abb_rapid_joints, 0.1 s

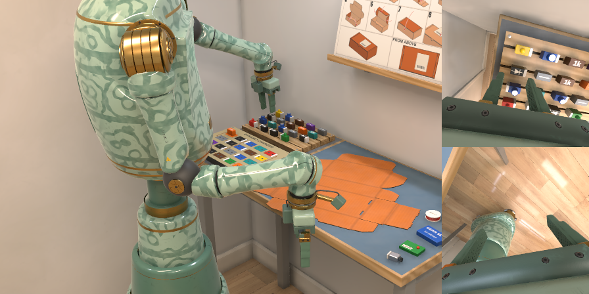R joints 6 -2 14 100 130 130 119, 362 -308 58, 0 0 -100, 0 -100 0, 110. L joints 2 63 -18 69 87 -71 46, 324 608 51, 8 5 -100, 61 -79 1, 41. Torso joints 477. Base. Camera 248 -1554 927, -5 90 -43, 100 2 -7
T_ROB_R: MoveAbsJ [6.0,-1.6,13.6,100.2,130.3,130.3,118.7], vmax, fine, tool0;
T_ROB_R: g_MoveTo 110.0;
T_ROB_L: MoveAbsJ [2.1,63.2,-17.6,68.9,86.9,-71.1,45.7], vmax, fine, tool0;
T_ROB_L: g_MoveTo 40.8;
Set_torso [477.5];
Set_base [0.0,0.0,0.0];

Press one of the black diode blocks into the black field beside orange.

T_ROB_L: MoveAbsJ [5.6,61.3,-18.3,65.1,85.6,-71.9,43.8], vmax, fine, tool0;
Set_base [0.0,0.1,0.0];
